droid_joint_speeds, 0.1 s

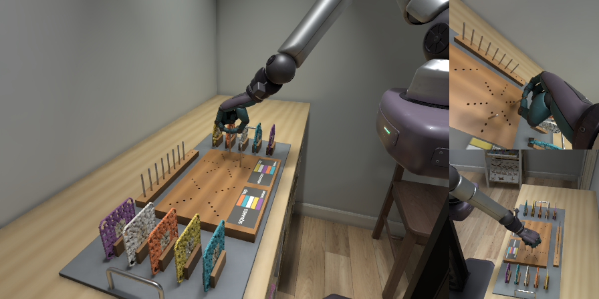R joints 61 58 45 119 21 -23 -67, 514 -118 120, 10 0 -100, 100 0 10, 0, tips 17 37 106, 19 52 108, 6 45 62, -10 41 57, -22 41 51. Torso joints 806. Base. Camera 277 588 421, 30 -85 -43, -94 -34 0

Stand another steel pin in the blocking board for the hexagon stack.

[0.11, 0.20, -0.03, 0.05, -0.22, -0.13, 0.00, 1.00, 0.000, 0.000, 0.000, 0.000, 0.000, 0.000, 0.000, 0.000, 0.000, 0.000, 0.000, 0.000, 0.000, 0.000, 0.000, 0.003, 0.000, 0.000, 0.00]
